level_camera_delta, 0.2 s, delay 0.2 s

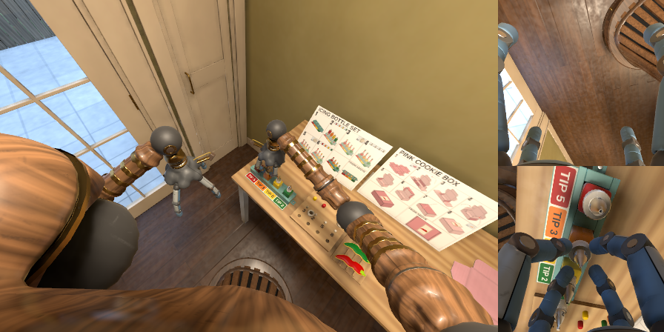R 109 811 529, 0 100 0, 97 0 25, 39, tips 0 -30 180, 29 -1 179, 1 28 179, -29 1 179. L -228 667 341, 0 100 -1, 96 0 -29, 195, tips 0 110 179, 110 0 179, 0 -110 179, -110 0 179. Base. Camera 935, 0 83 56, 100 0 0

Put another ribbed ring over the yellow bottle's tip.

R523459476499483500501t500500499i501501500m499501500r500500500 L500500500500500500500 B500500500
